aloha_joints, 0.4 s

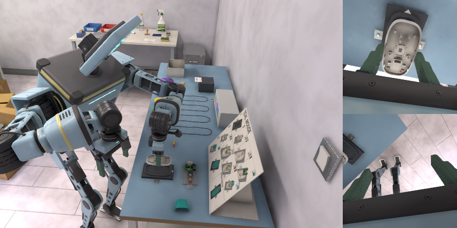R joints 135 51 -88 109 -74 101 -120, 464 -249 1052, 0 0 -100, 0 -100 0, 110. L joints 110 9 -80 87 82 -99 106, 496 -12 909, -1 1 -100, 49 -87 -2, 58. Torso joints 391. Base. Camera 970 -716 1699, -43 72 -54, 85 53 3
[1.918, 0.157, -1.404, 1.513, 1.427, -1.721, 1.848, 0.53, 2.360, 0.897, -1.529, 1.907, -1.299, 1.767, -2.101, 1.00, 0.391, 0.000, 0.000, 0.000]

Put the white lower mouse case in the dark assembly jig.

[1.860, 0.152, -1.438, 1.502, 1.371, -1.672, 1.829, 0.50, 2.360, 0.897, -1.529, 1.907, -1.299, 1.767, -2.101, 1.00, 0.391, 0.000, 0.000, 0.000]
